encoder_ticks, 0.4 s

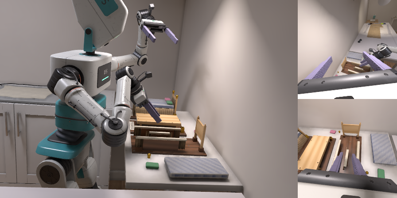R joints 64 28 -57 139 -133 104 73, 420 -40 1058, 59 29 -75, 28 -95 -15, 36. L joints 96 59 -26 113 -72 88 19, 395 177 1398, 58 -68 -44, -76 -65 1, 128. Torso joints 394. Base. Camera 518 -1215 1473, -12 96 -27, 98 15 10
2773,2372,1401,3625,537,3231,2884,36,3139,2715,1753,3334,1233,3051,2259,128,394,0,0,2048

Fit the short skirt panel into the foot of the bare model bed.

2857,2312,1147,3584,388,3228,2982,36,3137,2717,1755,3335,1234,3049,2258,128,394,0,0,2048
